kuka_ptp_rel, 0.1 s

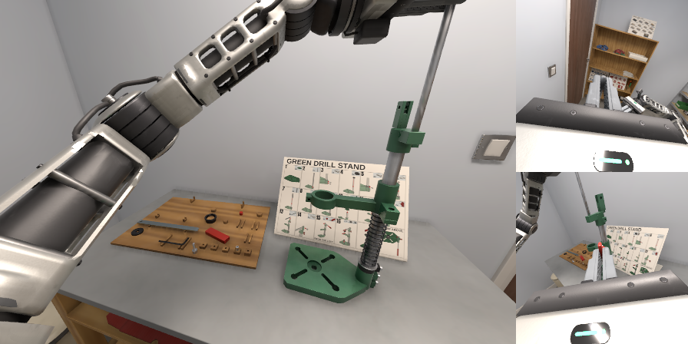R joints 109 99 -88 118 -22 39 -55, 411 -276 369, 60 80 -3, 80 -60 0, 5. L joints 116 19 -70 68 -49 36 -21, 503 -91 589, 29 -96 1, -96 -29 1, 9. Torso joints 353. Base. Head 22 20. Camera 126 36 447, 87 36 -34, 38 -92 0

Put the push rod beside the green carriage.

R: PTP_REL {A1 0.00, A2 -0.05, A3 0.04, A4 -0.01, A5 -0.06, A6 -0.02, A7 0.09}
R: GRIP(0.4)
L: PTP_REL {A1 -0.87, A2 0.81, A3 -0.32, A4 1.80, A5 -0.35, A6 -1.07, A7 0.14}
L: GRIP(0.0)
